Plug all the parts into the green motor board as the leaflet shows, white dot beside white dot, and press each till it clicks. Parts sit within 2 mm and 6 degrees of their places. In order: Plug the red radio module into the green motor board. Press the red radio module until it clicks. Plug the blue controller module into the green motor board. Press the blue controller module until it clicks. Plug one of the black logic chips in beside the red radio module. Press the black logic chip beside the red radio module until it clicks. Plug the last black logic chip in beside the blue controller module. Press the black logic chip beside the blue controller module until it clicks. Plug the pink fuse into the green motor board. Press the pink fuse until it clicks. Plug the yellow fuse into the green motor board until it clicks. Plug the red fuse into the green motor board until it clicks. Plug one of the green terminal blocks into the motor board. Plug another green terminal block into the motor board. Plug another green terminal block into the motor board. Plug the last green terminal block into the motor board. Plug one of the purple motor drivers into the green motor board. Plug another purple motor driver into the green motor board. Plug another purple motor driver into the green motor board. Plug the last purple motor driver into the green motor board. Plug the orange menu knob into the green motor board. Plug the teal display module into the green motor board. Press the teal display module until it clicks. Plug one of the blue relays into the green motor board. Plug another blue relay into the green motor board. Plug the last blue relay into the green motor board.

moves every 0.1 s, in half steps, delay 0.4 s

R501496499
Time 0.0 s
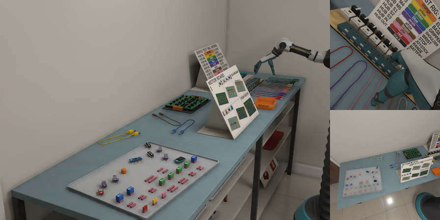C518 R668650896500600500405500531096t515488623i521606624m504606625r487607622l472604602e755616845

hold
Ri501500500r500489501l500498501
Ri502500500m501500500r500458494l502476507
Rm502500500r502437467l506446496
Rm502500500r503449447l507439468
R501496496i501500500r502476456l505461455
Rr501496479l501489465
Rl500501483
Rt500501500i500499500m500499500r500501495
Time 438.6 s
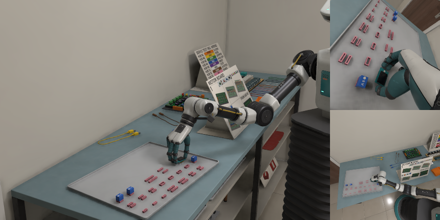C518 R513675624499600500430499429050t515514624i524579625m506579625r490540566l478539559e603642667

R503494500
Ri500495500m500495500
R503492500t500504500i500495500m500495500
R503490500t500502500i500499500m500499500
R503486500t500504500i500499500m500499500r500501498l501500499
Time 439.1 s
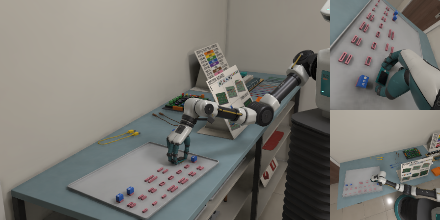C518 R513675624499600500430499429046t515516624i524577625m506577625r490540566l478539559e603642667

R501480499t500506499i500498499m500498499r500500497l501500497
R501470499
R500456503r500500497
R496442510501500499500i499498500l500501498
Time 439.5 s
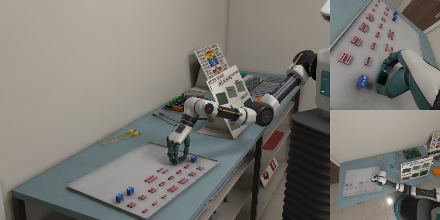C518 R513675624499600500430499429042t515518624i524574626m506574626r490540566l478539559e603642667

R488424525501498499500
R482410538501496499500
R477404552501494499500
R475406564504492498500
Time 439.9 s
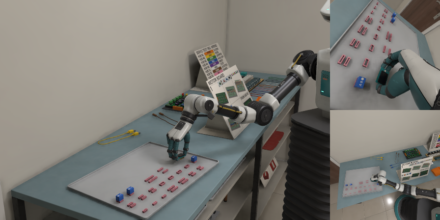C518 R512669625499600500430499429041t515519624i524574625m506574625r490540562l479539556e601640667

R475410572504490498500
R475414578503490497500
R477416582500490497500
R480418587499492499500
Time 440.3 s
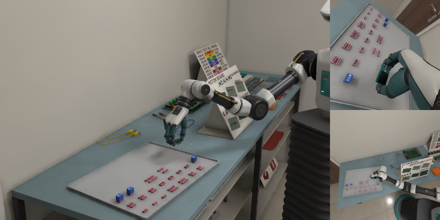C518 R508651634500600501432501427041t515519624i523575625m506574625r490540561l479540555e594631671

R483424590500492500500
R485426594499490501500
R489430595497490500500
R494434599496490502500
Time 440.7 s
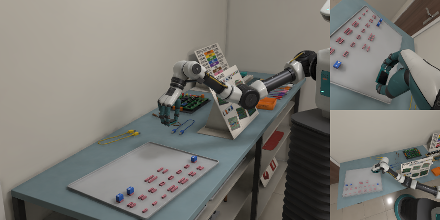C518 R503637648502600502437503423041t515519624i523575625m506574625r490540561l479540555e586621680

R498436601496492502500
R499440605494492503500
R504442606492492503500
R507446609490492505500
